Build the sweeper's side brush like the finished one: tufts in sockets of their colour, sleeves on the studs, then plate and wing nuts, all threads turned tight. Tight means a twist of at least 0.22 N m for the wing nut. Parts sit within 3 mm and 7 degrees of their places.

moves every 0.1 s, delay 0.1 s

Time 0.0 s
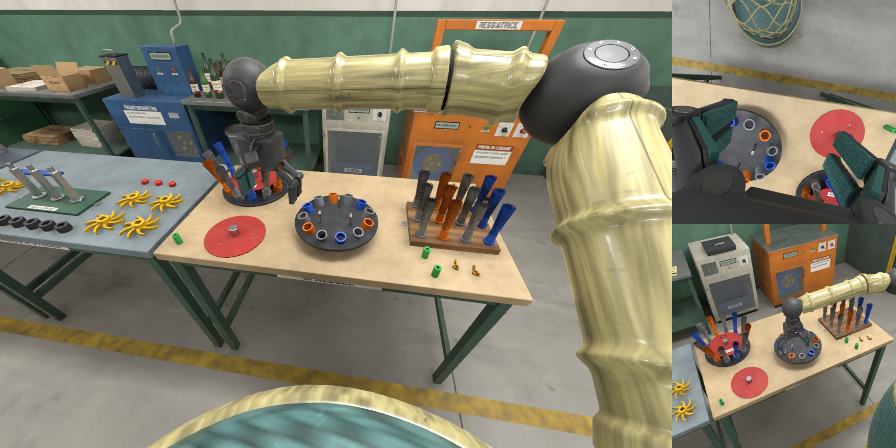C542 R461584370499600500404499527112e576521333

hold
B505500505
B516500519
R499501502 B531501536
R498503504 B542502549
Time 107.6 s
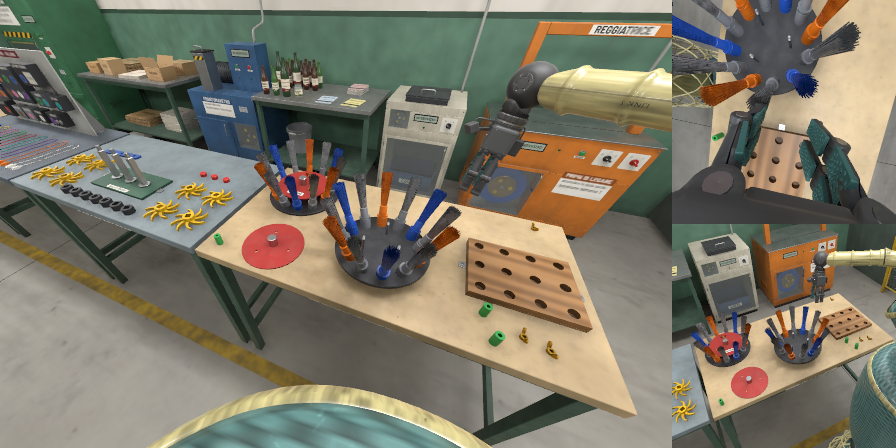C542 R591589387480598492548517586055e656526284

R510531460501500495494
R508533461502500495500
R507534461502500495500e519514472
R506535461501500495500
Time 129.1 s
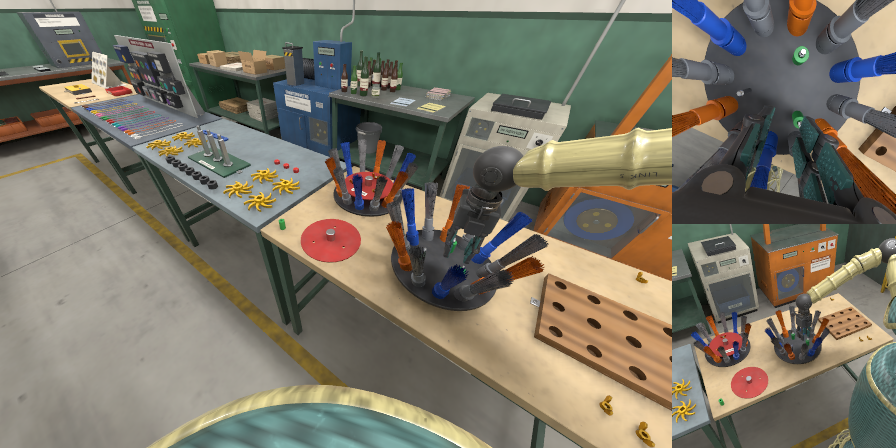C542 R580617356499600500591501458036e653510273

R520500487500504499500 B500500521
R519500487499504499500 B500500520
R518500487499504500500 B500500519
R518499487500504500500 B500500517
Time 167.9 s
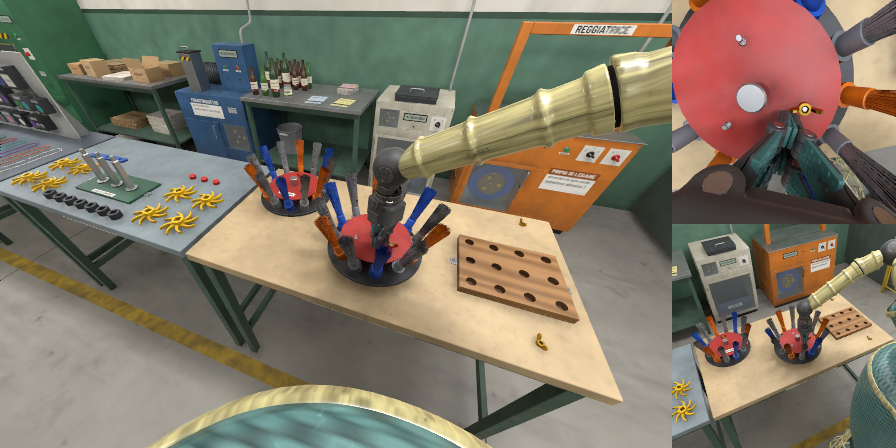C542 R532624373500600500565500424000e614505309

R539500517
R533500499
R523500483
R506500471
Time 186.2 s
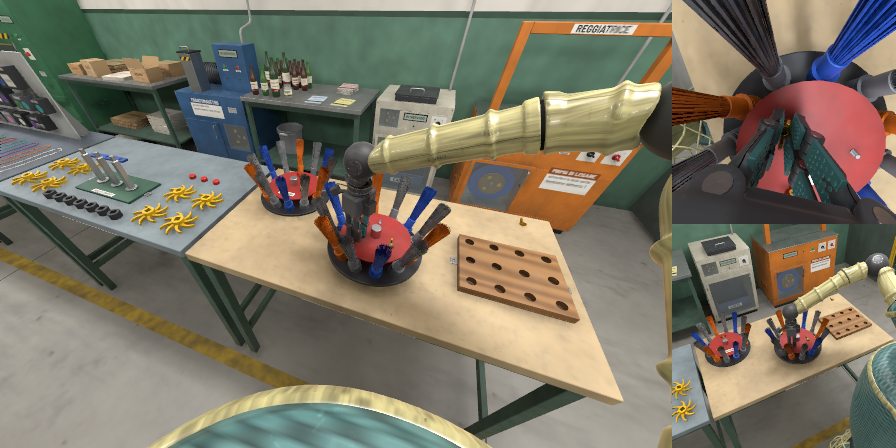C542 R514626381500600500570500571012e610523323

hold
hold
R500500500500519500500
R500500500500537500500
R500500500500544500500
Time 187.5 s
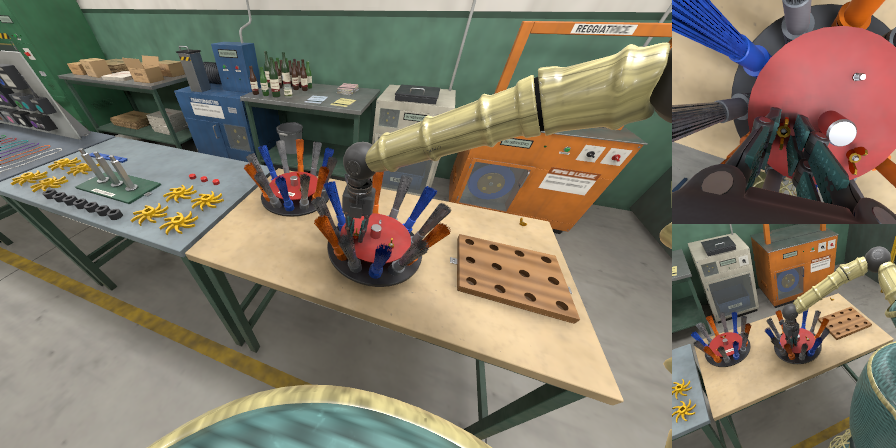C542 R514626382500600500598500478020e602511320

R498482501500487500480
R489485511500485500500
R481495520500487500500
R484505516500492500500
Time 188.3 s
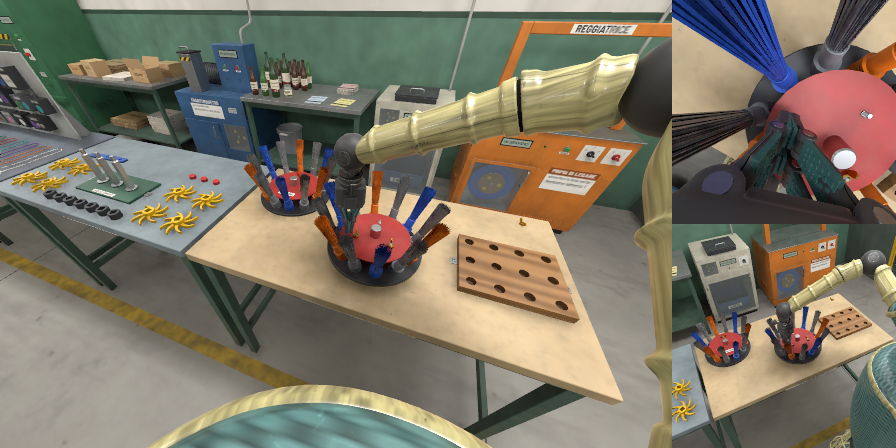C542 R509623387499600500600501501000e598515324

hold
hold
R500499499
hold
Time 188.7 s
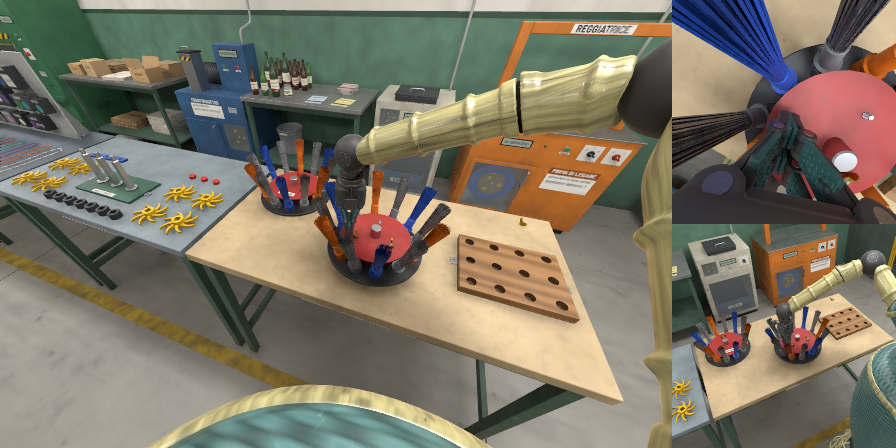C542 R509624387499600500600501500000e599515324

hold
R511500511
R522500518
R526500506
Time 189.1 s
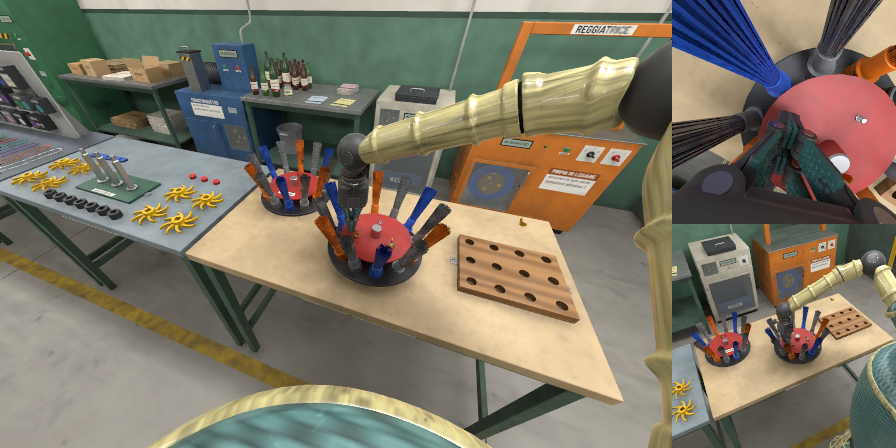C542 R512624390500600500600500500000e600516324

R525500486
R517499466
R506499456
R493500457
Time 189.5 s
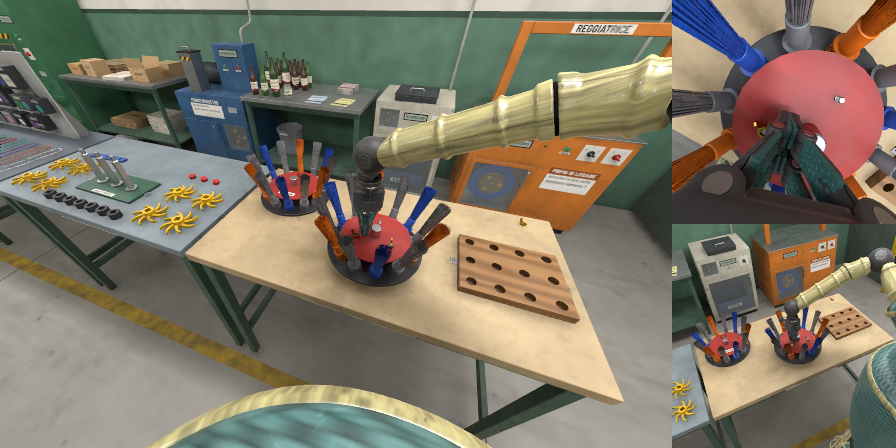C542 R521624382499600500600501500000e608514319

R482500467
R474501485
R471500504
R476500524
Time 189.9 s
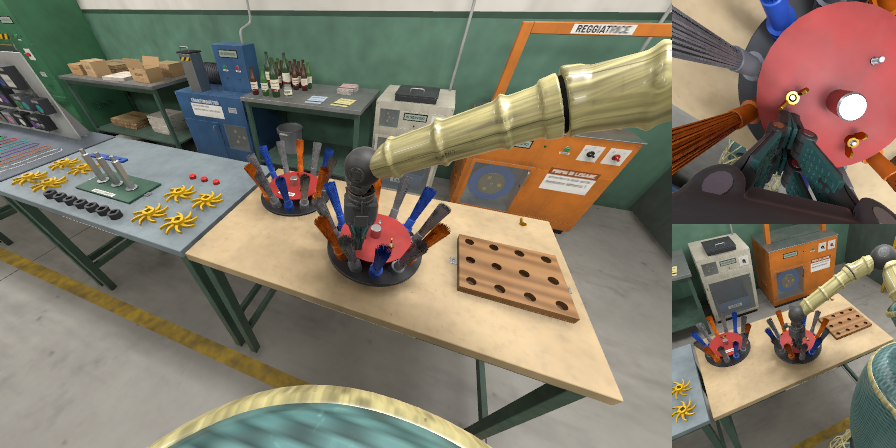C542 R513624372500600501600500500000e607509317

R486500539
R500500544
R512501540
R522501525
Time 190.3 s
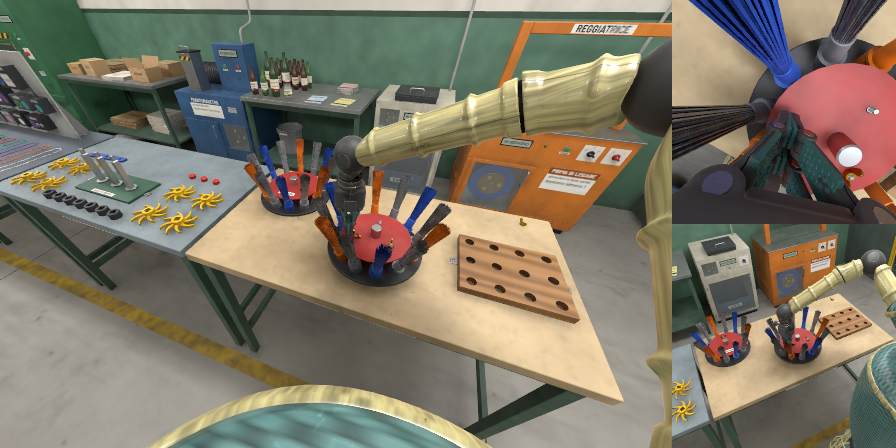C542 R509624387500600499600500500000e599515323

R527500508
R526499486
R520499469
R507500458
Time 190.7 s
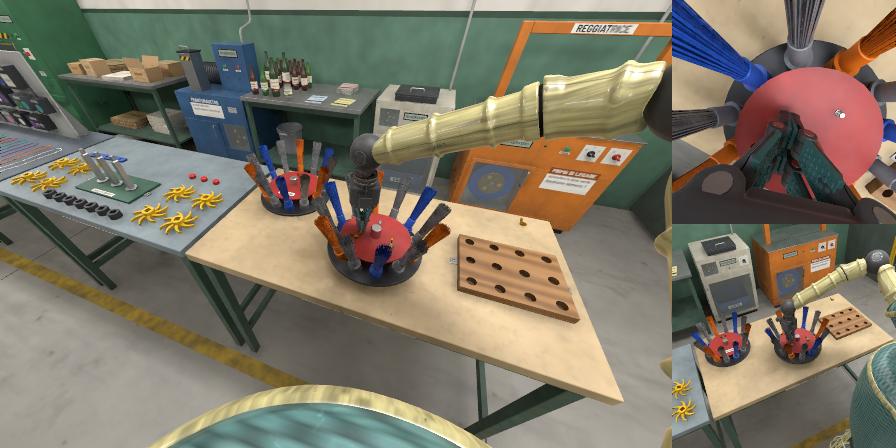C542 R519624387499600500600501500000e606517321

R495500455
R483500466
R475500481
R472500502
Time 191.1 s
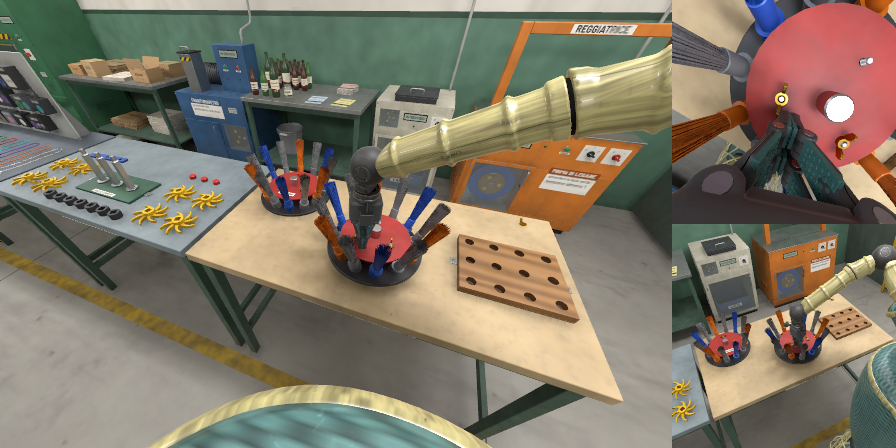C542 R516625372500600501600500500000e609510316

R475500521
R485500537
R497501545
R511501541
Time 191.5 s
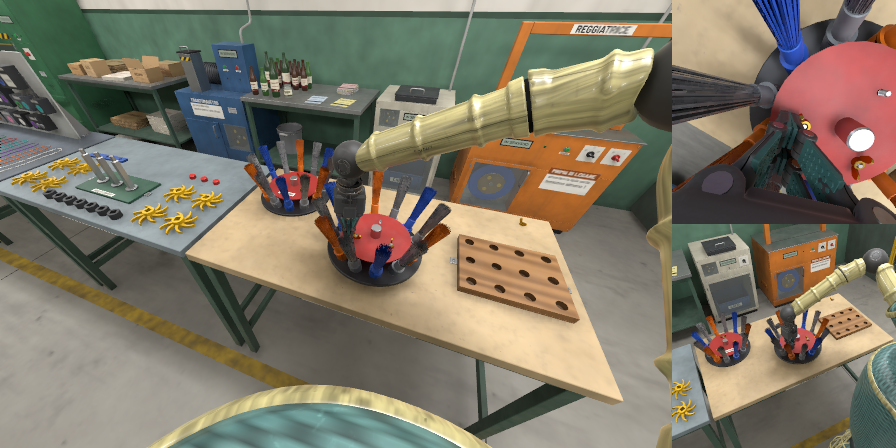C542 R508624382500600500600500500000e600513322

R521501529
R527499510
R527500490
R520500471
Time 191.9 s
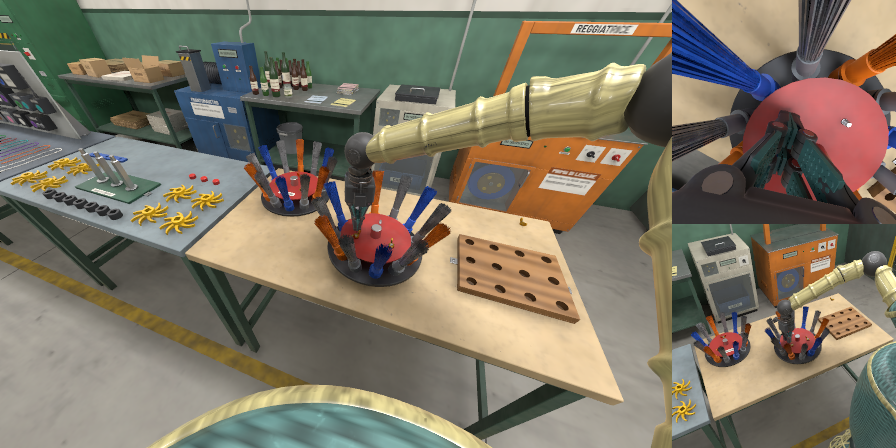C542 R517625391499600500600501500000e603518323

R510499458
R497499456
R485500462
R475501480
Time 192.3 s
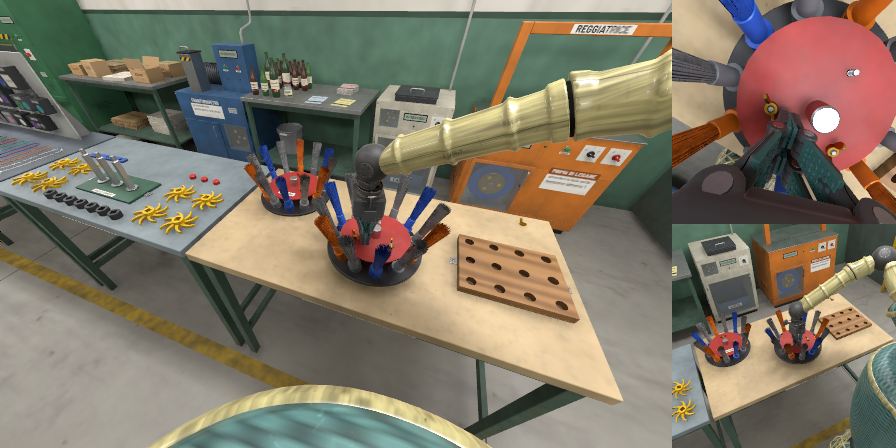C542 R519625375499600501600501500000e610512317

R471501498
R475500519
R483500535
R496500544
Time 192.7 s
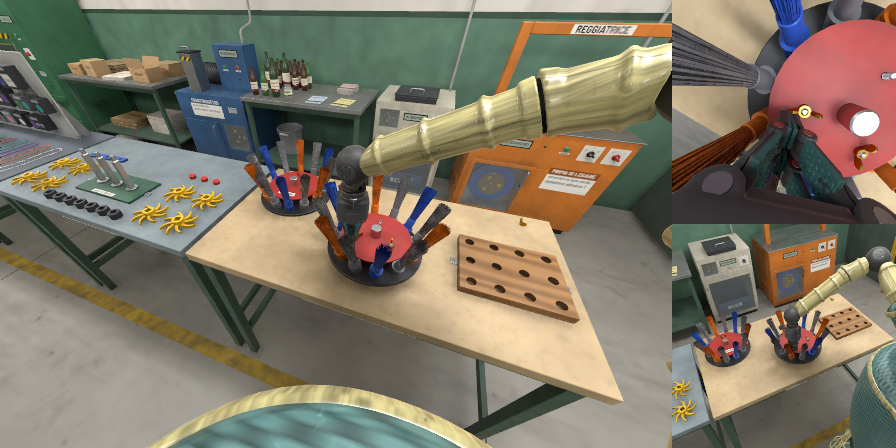C542 R509625376500600500600500500000e603511320

R508500544
R519500530
R527500513
R527500492
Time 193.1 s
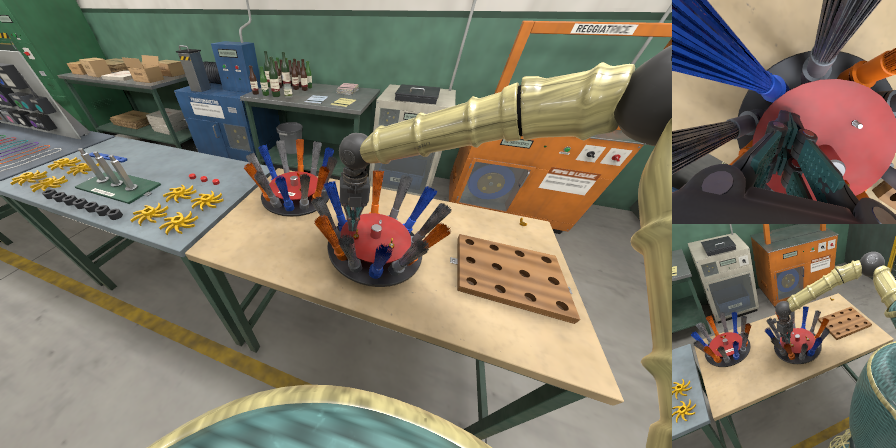C542 R513625391500600499600500500000e601518324

R522500473
R510500460
R499500455
R486500465
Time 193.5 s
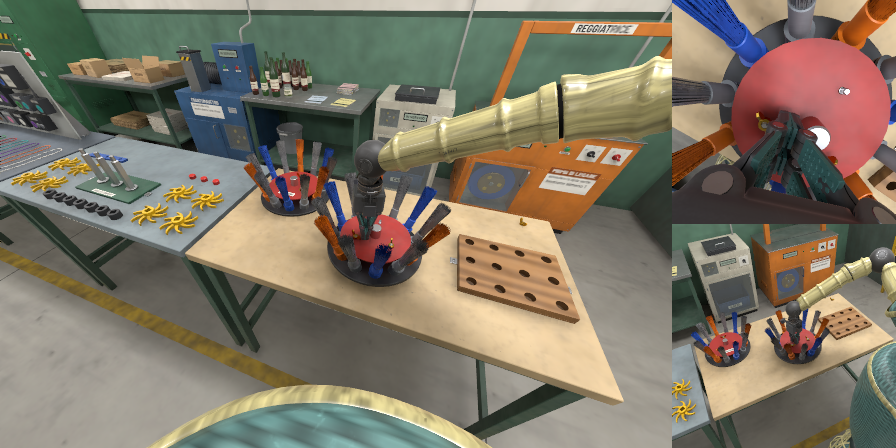C542 R520625380499600501600501500000e609514318

R479500481
R484500492
R493500497
hold
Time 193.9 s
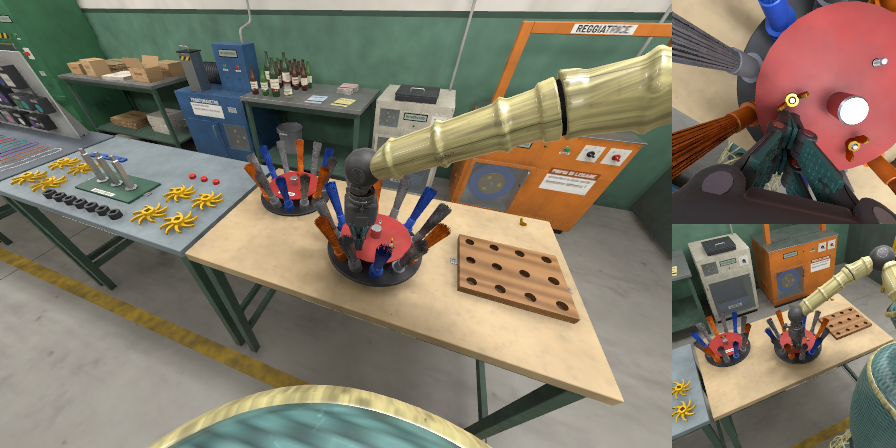C542 R515625372500600500600500500000e608511317

hold
hold
hold
R500493500500480500500
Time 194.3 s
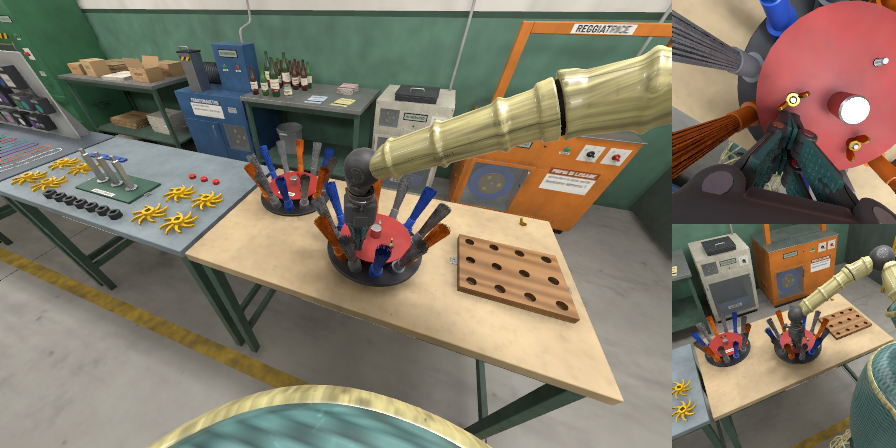C542 R515625372500600500600500500000e607511317

R500488501500461500510
R501492504500454500508
R500498507500454500512
R499500509500454500500
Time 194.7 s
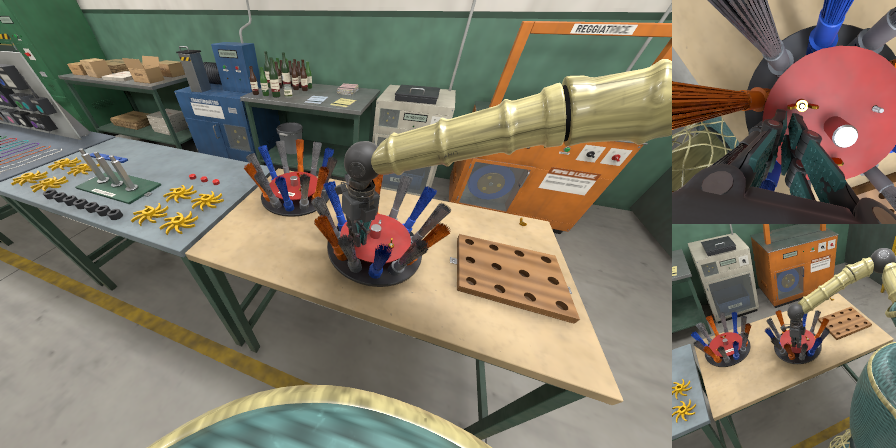C542 R515622373499600500585500553006e611516318

R499500509500454500510
R500500509500454500500
R500501508500453500507
R500501509500453500500
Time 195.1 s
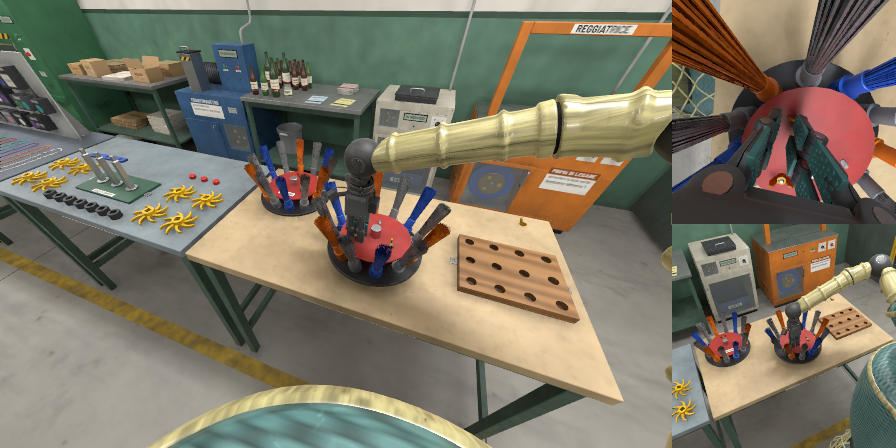C542 R515622377499600500530500595021e615525321

R500500509500454499506
R500500508500454500500
R499501508500457500500
R500508505500473500500
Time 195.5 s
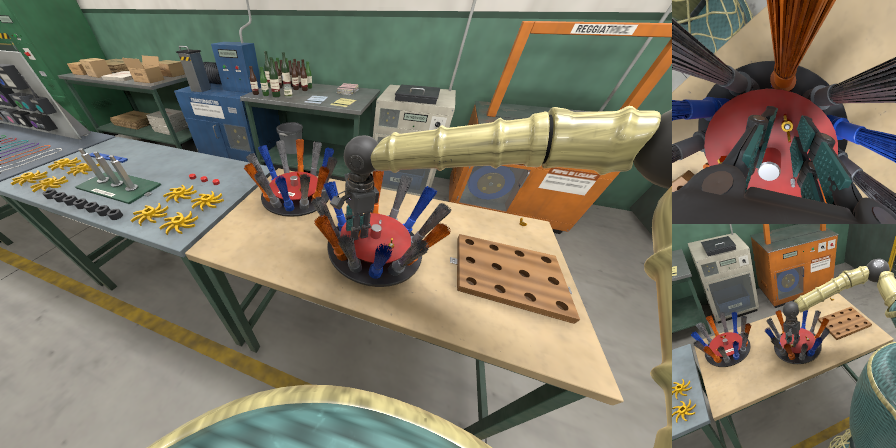C542 R515622381499600500462500592030e617533324

R500513502
R499513499
R499508499501500500470
hold
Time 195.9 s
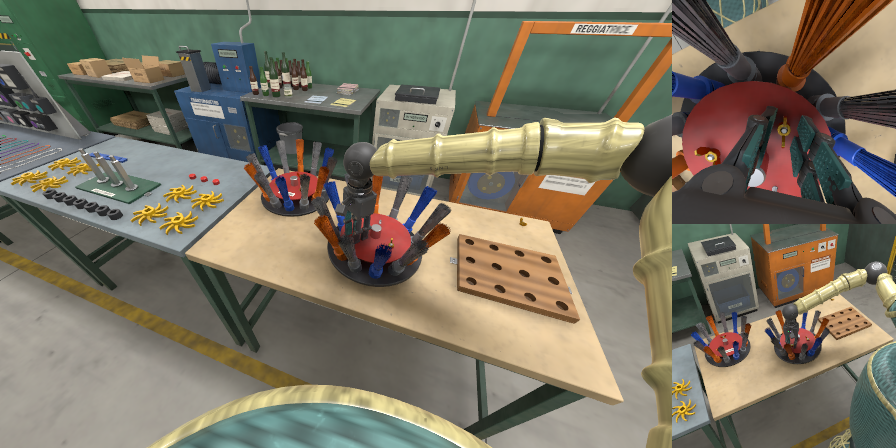C542 R514627381499600500448500585030e617537325

R500501500
R500500500
R500500500500504500500
R500500500500520500500
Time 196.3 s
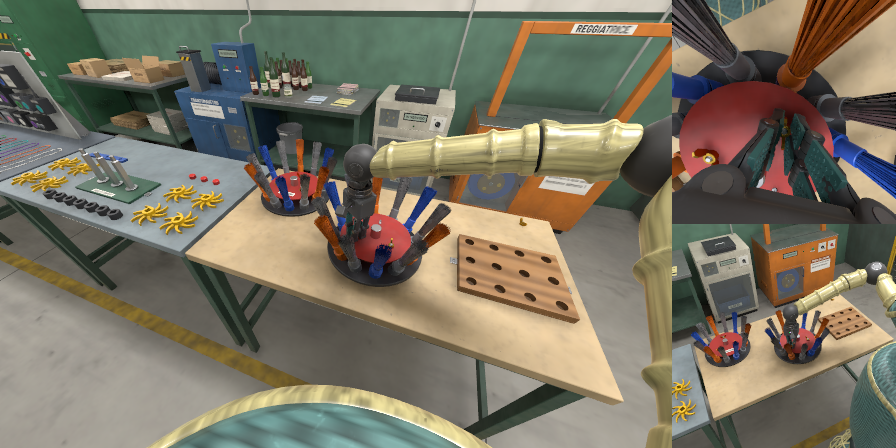C542 R514627381499600500448499585012e617537325

R500500500500537500500
R500500500500546500500
R500500500500547500500
R500500500500547500500
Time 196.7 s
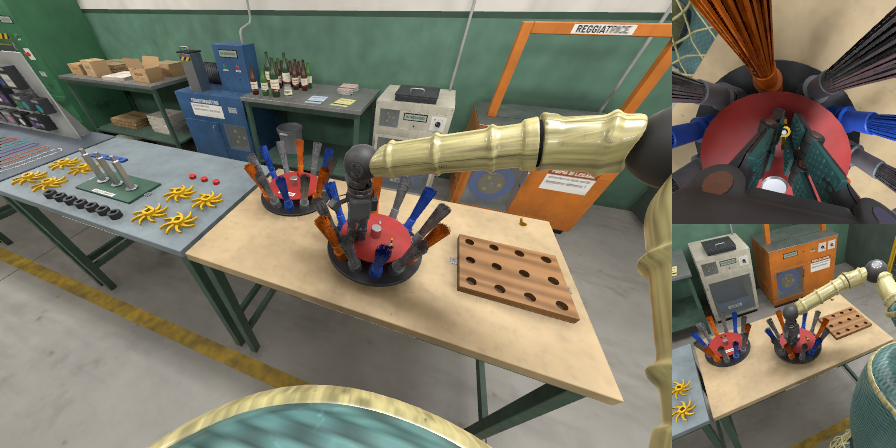C542 R514627382499600500501500600012e615533325

R500500500500547500500
R500500500500547500500
R500500500500546500500
R500500500500541500500
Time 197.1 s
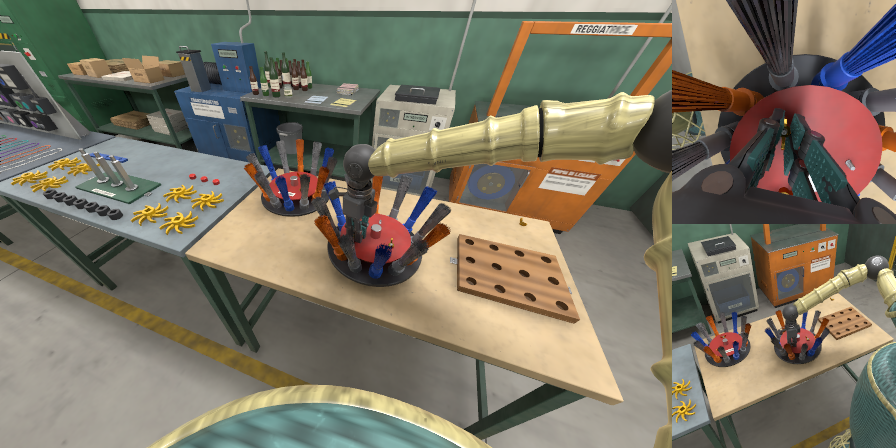C542 R514627382499600500566500575012e612527324

R500500500500534500500
R500500500500520500500
R500500500500508500500
hold
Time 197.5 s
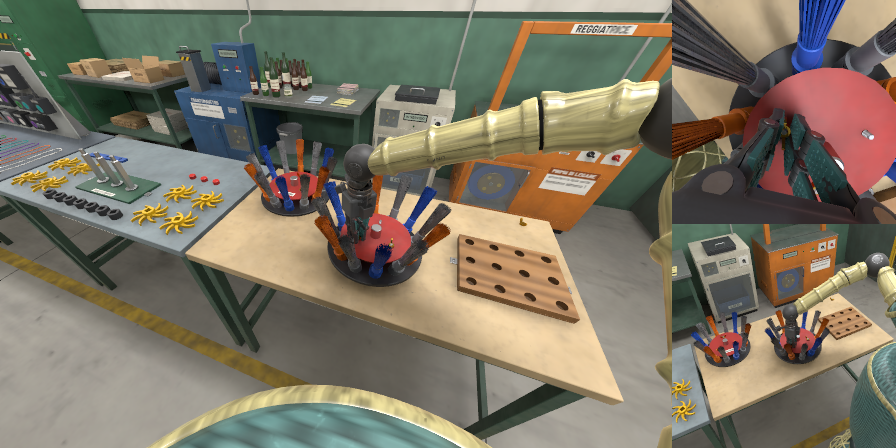C542 R515627382499600500589501545012e609522323

hold
R500500500500502500518
hold
hold
hold
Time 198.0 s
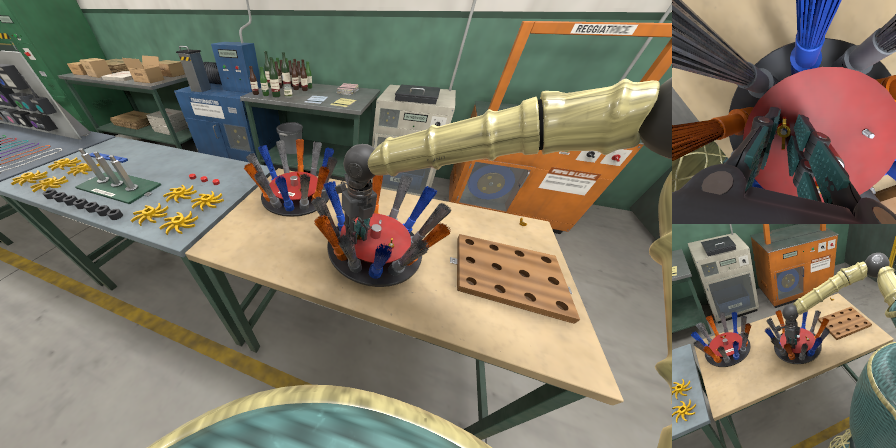C542 R515627382499600500590501544029e609522323

R500494499
R500485499
R500472500
R501460501500501500500
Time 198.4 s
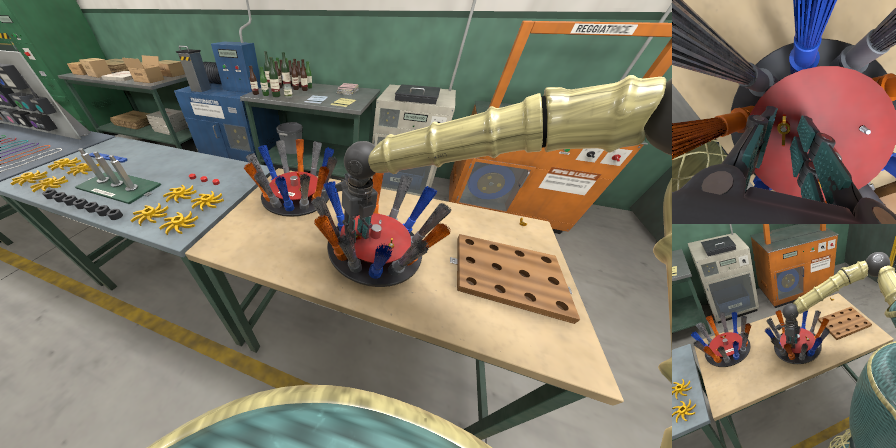C542 R515625381499600500590501543030e610520322

R505453502500502500500
R511449503500503500500
R520450505500503500500
R529454507500503500500
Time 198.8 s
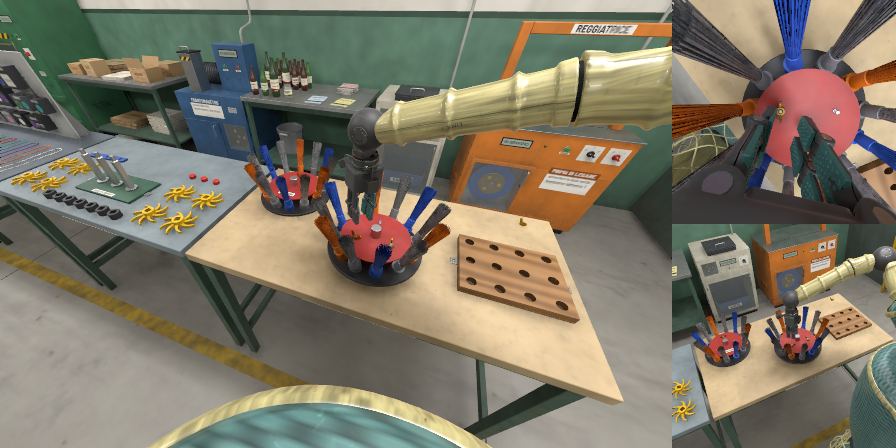C542 R517605382499600500591501541030e612512315

R538464510499504499500
R546474512499504499500
R551486513500504500500
R553494514500504500500
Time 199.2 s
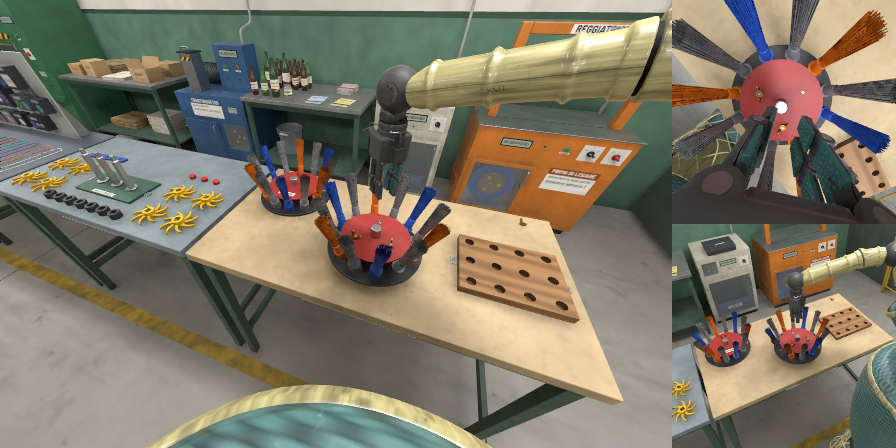C542 R533588387500600500593500536030e621508307

R554500514500504499500
R553505514500504499500
R553508514500504500500
R553510513500504500500
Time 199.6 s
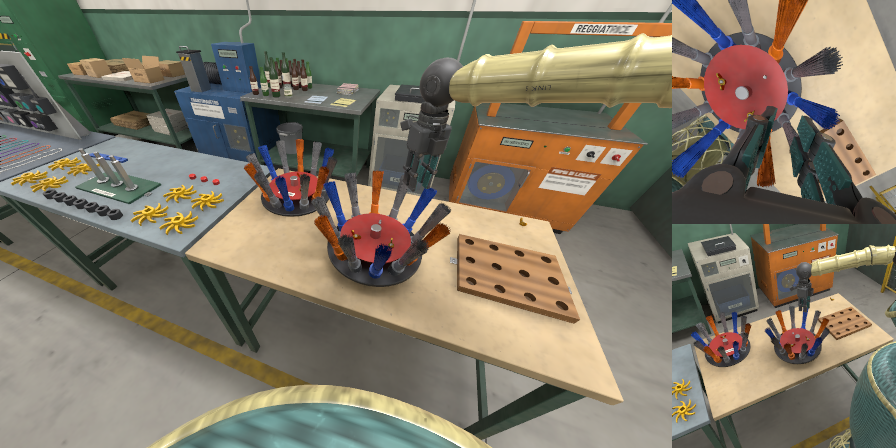C542 R557588393499600500595501530030e632511300

R553511513500504499500
R552511514500505499500
R552512514500505499500
R552512514500504500500
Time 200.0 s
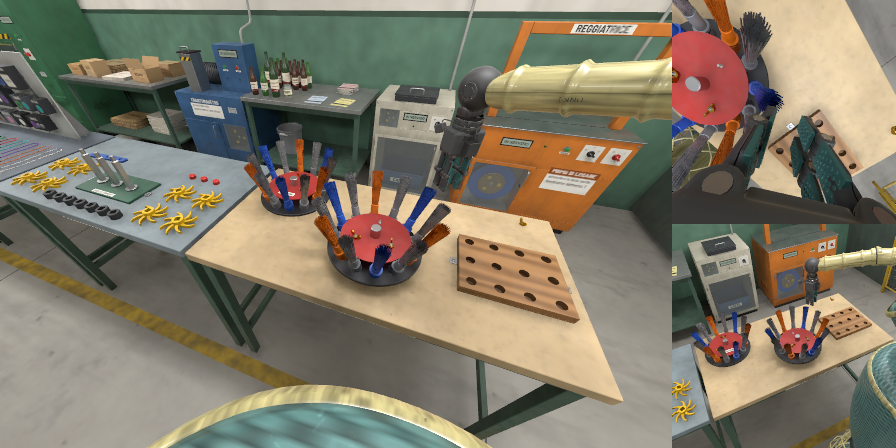C542 R580592399499600500597501524030e641517296

R553513513501505500500
R552514513501505499500
R551514514500504499500
R550515514500504499500
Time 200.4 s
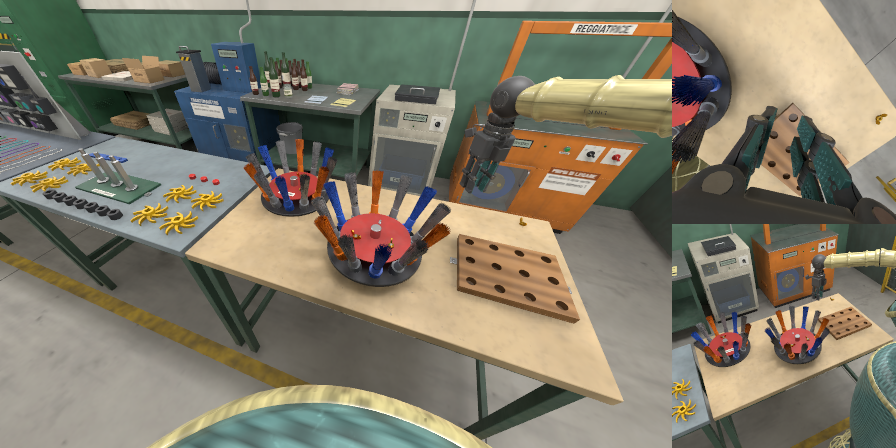C542 R604598406499600500599501517030e647523294

R551516513501505499500
R551515513501505500500
R551516513500504500500
R550518514500504499500
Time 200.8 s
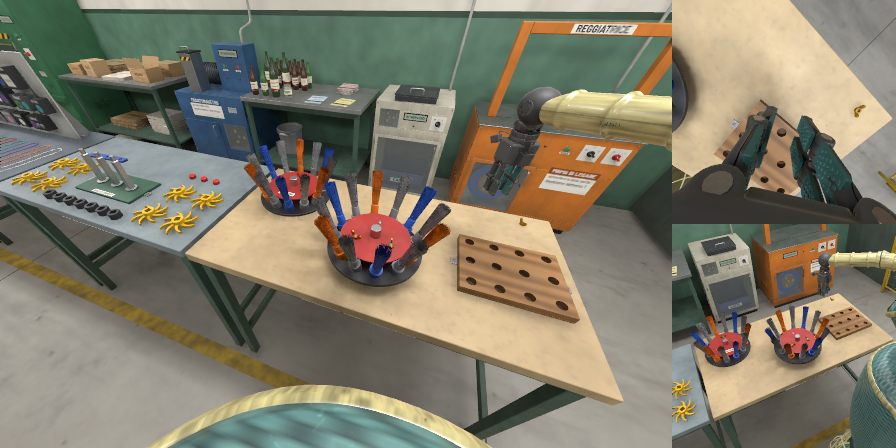C542 R627605412499600500600501510030e650531295

R549520514501504499500
R549521513501504499500
R548523512500504499500
R546527513500503499500
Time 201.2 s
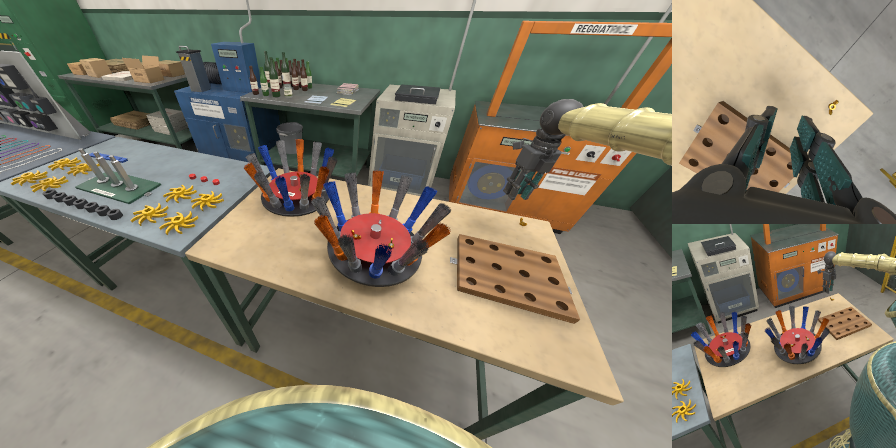C542 R649614418499600500600501504030e651539298

R543532513501503499500
R539536511501503499500
R531539509501503499500
R522541507500503499500
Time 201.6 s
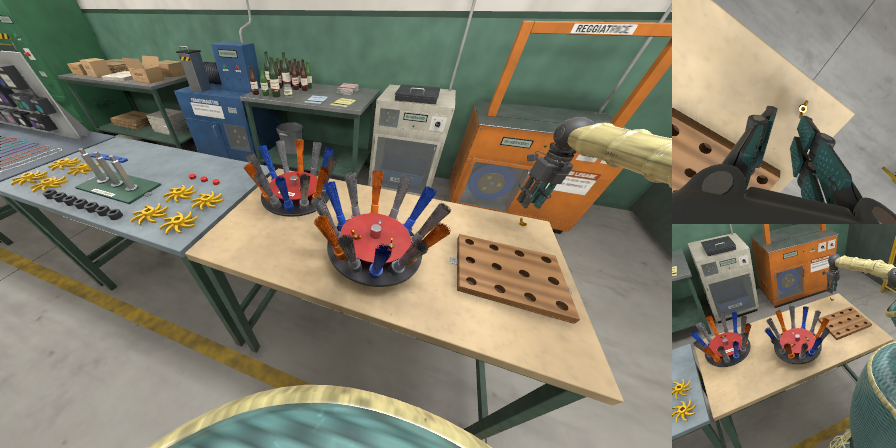C542 R669627423499600500600501499030e649552306

R513536505500502499500
R505527503
R500515501
hold
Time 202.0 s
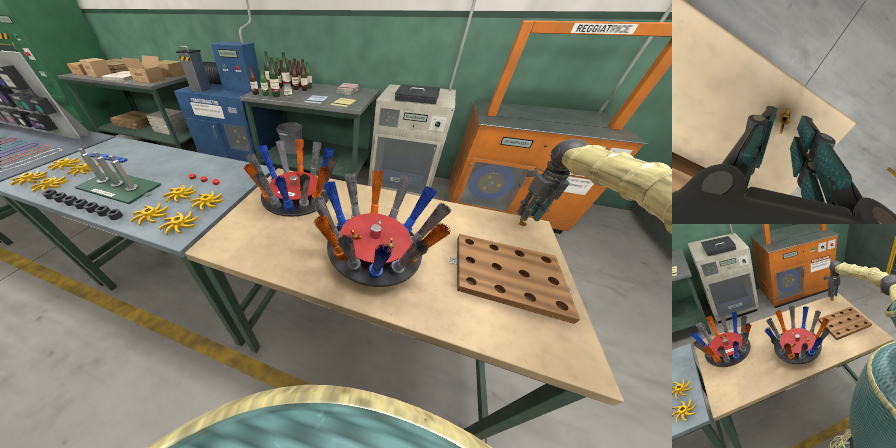C542 R676643425499600500600501496030e646563310

R499500500
hold
R499500500
R499501500
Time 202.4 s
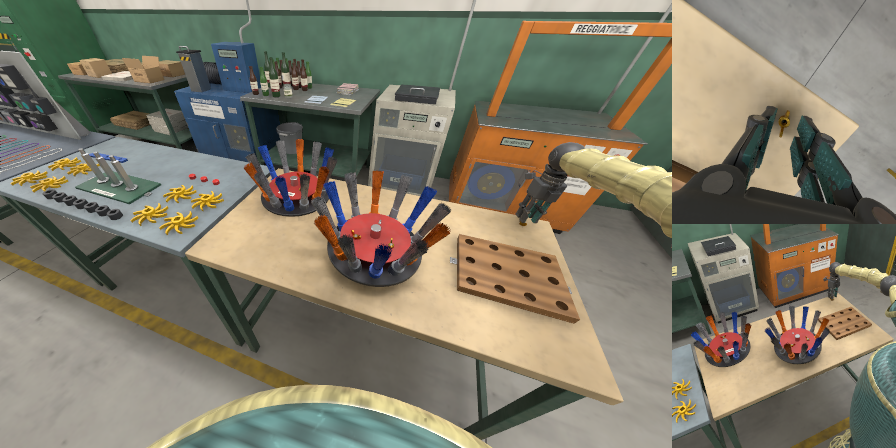C542 R676645426499600500600501496030e646564311

R499504501
R499510502
R499517501
R499516500
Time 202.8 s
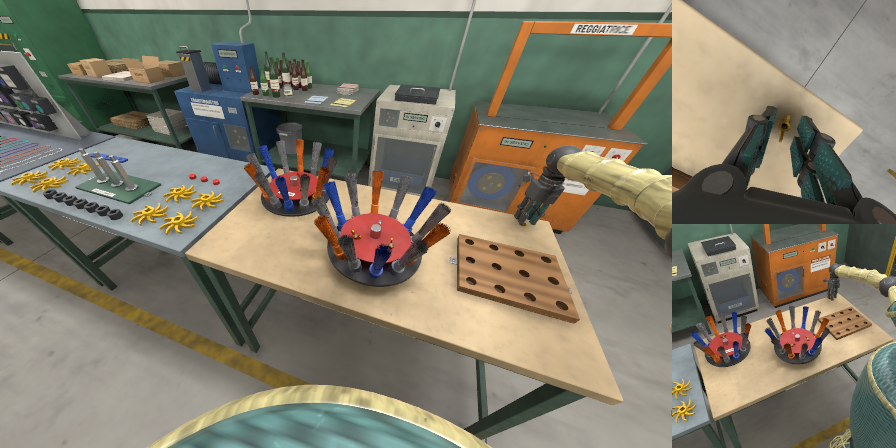C542 R676648426499600500600501496030e645566312

R499508500
R499501500
hold
R499499500500500500470
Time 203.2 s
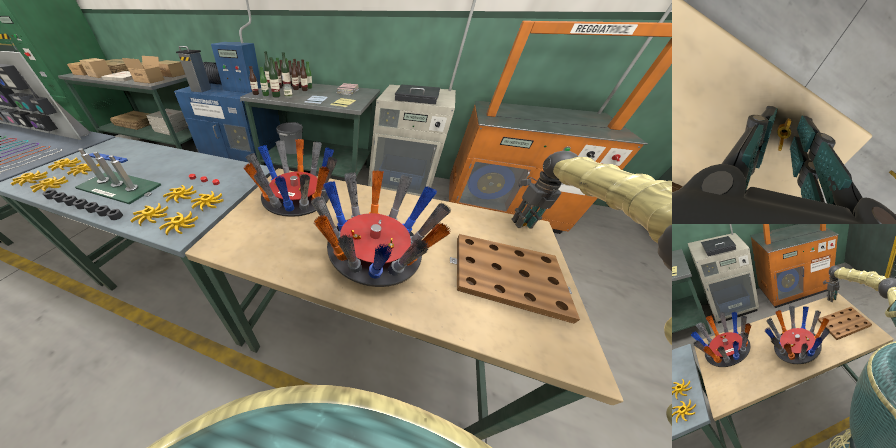C542 R676652426499600500600501496030e645568312

hold
hold
hold
hold
hold
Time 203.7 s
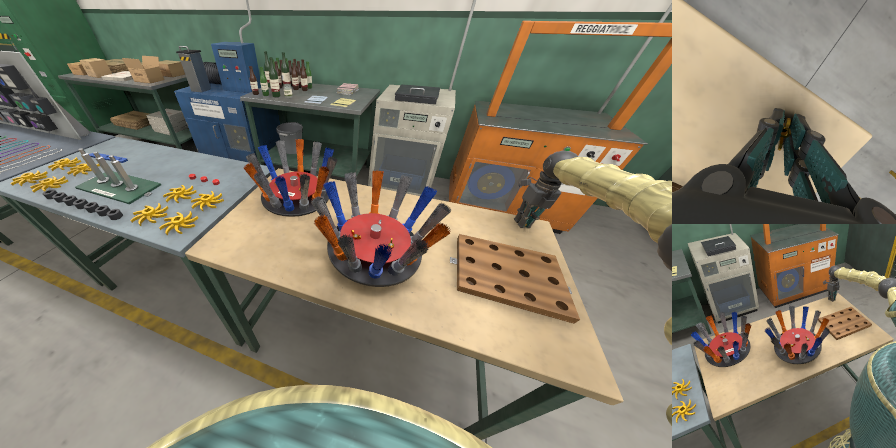C542 R676652426499600500600501496012e645568312

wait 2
R499490500
R498479500500499500500
R493468498500496500500
R485463497500493500500
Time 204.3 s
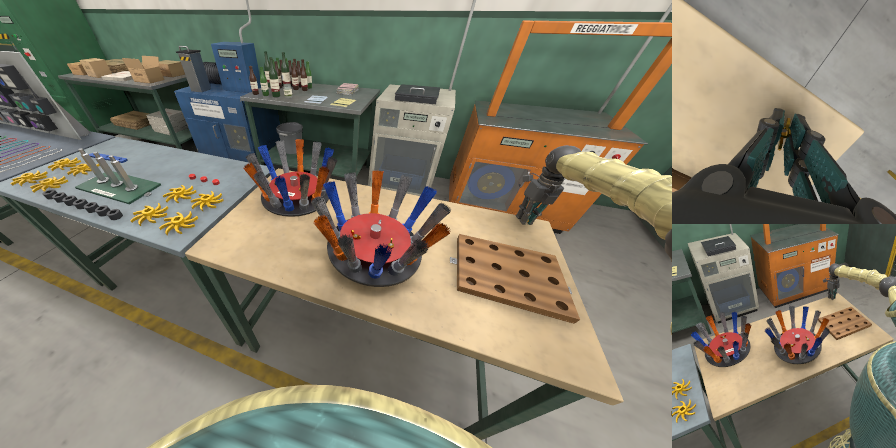C542 R675646426499600500600501497012e645566311

R472461495500490500500
R461464493500488500500
R455467493500486500500
R453469492499484501500
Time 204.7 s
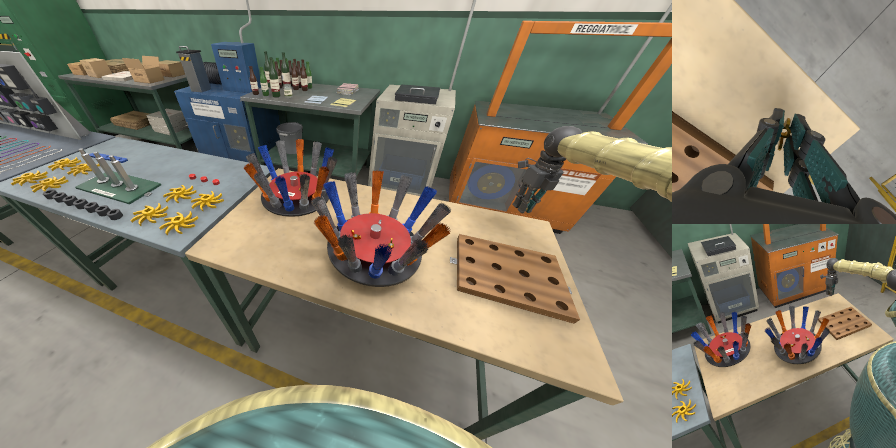C542 R662630424500600501599499513012e649553305

R451472492499483501500
R450473493500483501500
R450475492500482501500
R450476492499481500500
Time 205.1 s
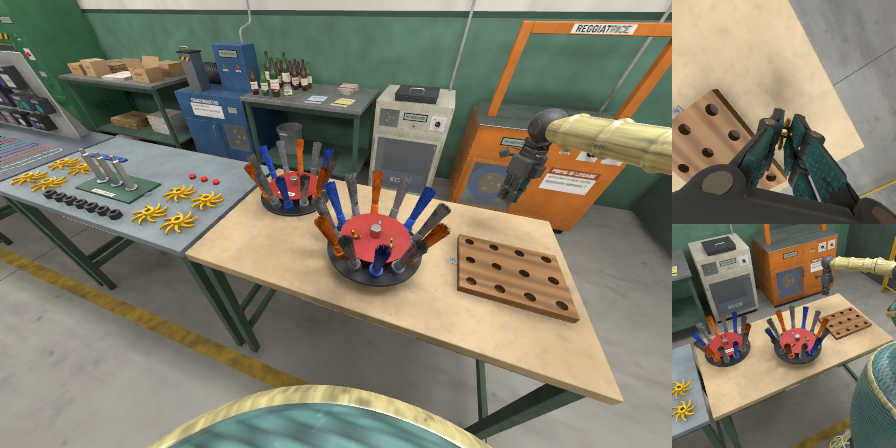C542 R641618420500600501593500538012e650543301

R451477493499481500500
R452479493499481501500
R452479493499481501500
R453481492500481501500
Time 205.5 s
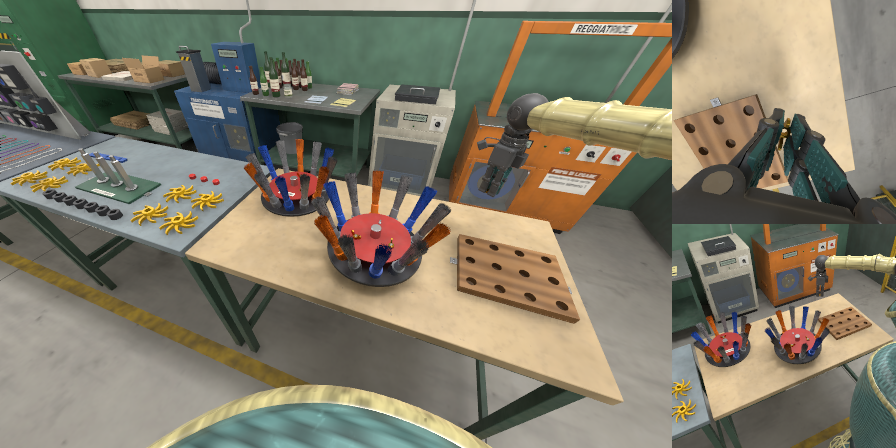C542 R620608416500600500578500563012e649536299

R452481493500481501500
R453482493500481500500
R453483493499481500500
R452483492499481500500
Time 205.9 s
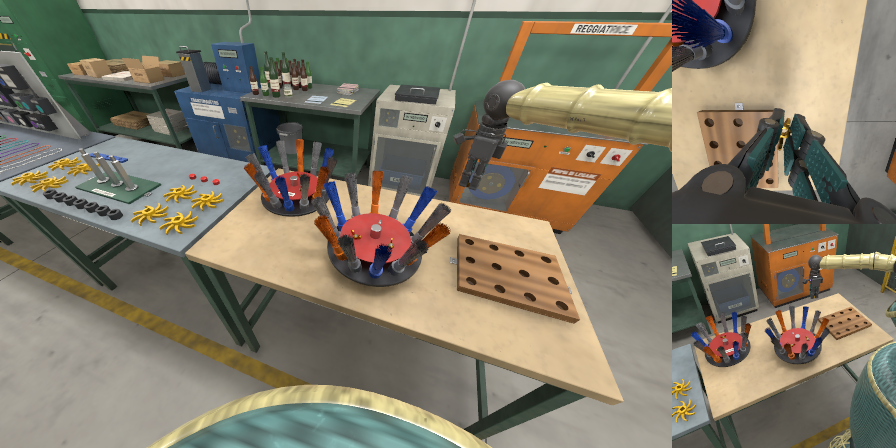C542 R600600413500600501556499583012e645530300

R451483492500481500500
R451484492500482501500
R449486492499482501500
R449488493500481500500
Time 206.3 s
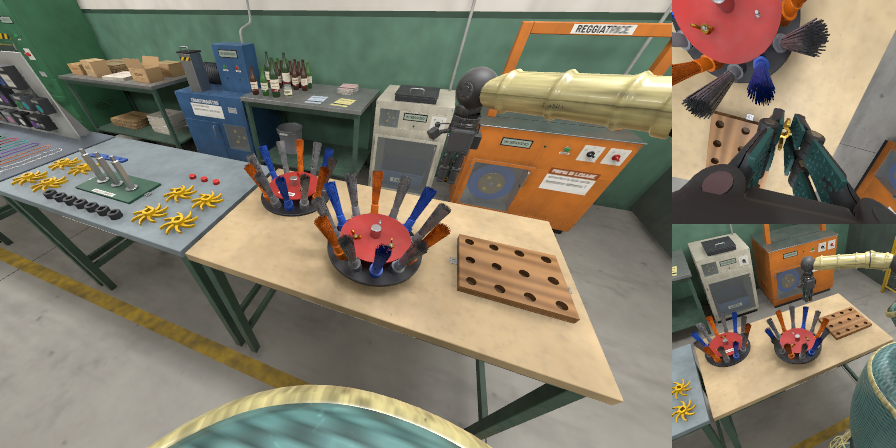C542 R578593409500600500531500595012e640526304

R447494492500481500500
R447501492500482501500
R450515492500483501500
R457528494500484500500
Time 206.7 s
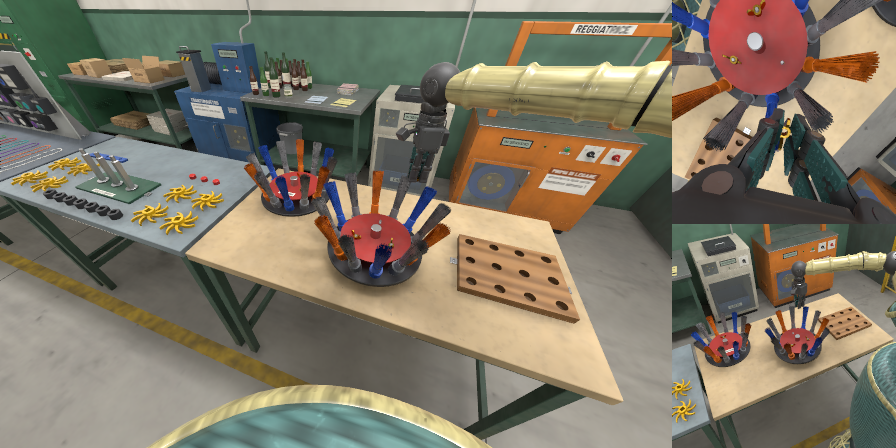C542 R556592405500600501503500600012e631523309

R468540495500485500500
R477546496500486501500
R487547497500488501500
R494543499500491500500
